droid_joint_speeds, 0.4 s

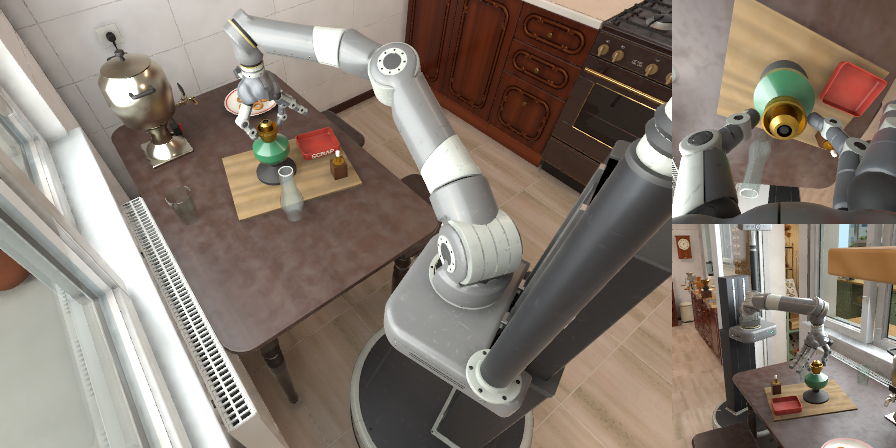R joints 39 67 71 55 -95 108 81, 755 -157 941, 0 0 -100, -24 -97 0, 65, tips 0 -45 175, 30 124 157, 0 43 178, -30 123 159. Torso joints 678. Base. Camera 1 469 1656, 40 -48 -78, -81 -59 -5

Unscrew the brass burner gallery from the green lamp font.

[0.01, -0.01, 0.00, 0.01, 0.01, -0.01, 1.70, 0.57, 0.000, 0.000, 0.000, 0.000, 0.000, 0.000, 0.000, 0.000, 0.000, 0.000, 0.000, 0.000, -0.001, 0.000, 0.000, 0.000]
